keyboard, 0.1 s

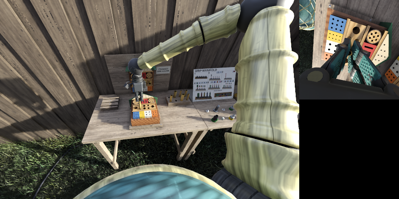R -72 464 526, 1 100 0, -12 0 99, 7. Base. Camera 669, 0 67 74, 100 0 0

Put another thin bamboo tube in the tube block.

> f3 x7
